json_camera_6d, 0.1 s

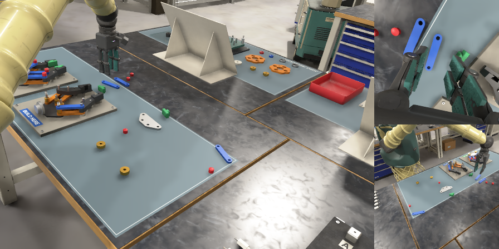R -319 -233 1353, -8 84 53, -49 43 -76, 40. Base. Camera 648, 9 -84 -54
{"arm": {"position": [-0.319, -0.233, 1.353], "rotation": [0.866, 0.324, -0.381, -0.493, 0.427, -0.758], "gripper": 0.040}, "base": [0.000, 0.000, 0.000]}

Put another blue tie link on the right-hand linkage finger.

{"arm": {"position": [-0.317, -0.234, 1.361], "rotation": [0.862, 0.330, -0.385, -0.500, 0.430, -0.752], "gripper": 0.040}, "base": [0.000, 0.000, 0.000]}
